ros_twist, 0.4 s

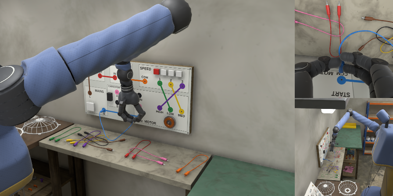R 792 -151 965, 21 0 -98, -8 100 -1, 0, tips 0 -17 160, 15 1 159, -15 8 162. Base. Camera -398 -933 1526, 83 48 -29, 50 -87 -1

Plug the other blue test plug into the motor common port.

twist: {linear: {x: 0.005, y: -0.001, z: 0.000}, angular: {x: 0.00, y: 0.00, z: 0.00}}
gripper: {position: 0.000}
thumb: {thumb_x: 0.000, thumb_y: 0.003, thumb_z: -0.002}
index: {index_x: 0.000, index_y: 0.000, index_z: 0.000}
middle: {middle_x: 0.000, middle_y: -0.005, middle_z: -0.005}
cmd_vel: {linear: {x: 0.000, y: 0.000}, angular: {z: 0.000}}
